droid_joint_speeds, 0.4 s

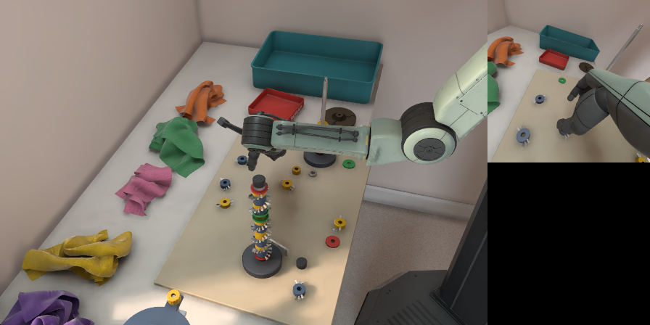R joints 41 22 69 -41 -93 120, 402 -478 104, 12 -29 -95, -92 -39 1, 33, tips 19 20 149, 20 92 150, 8 53 90, -13 48 80. Torso joints 755. Camera 879 333 960, -34 -65 -68, -86 50 -5

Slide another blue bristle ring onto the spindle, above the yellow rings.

[-0.15, 0.22, -0.72, 0.04, 0.04, 0.86, 0.71, 0.000, 0.000, 0.000, 0.000, 0.000, 0.000, 0.000, 0.000, 0.000, 0.000, 0.000, 0.000, 0.000]
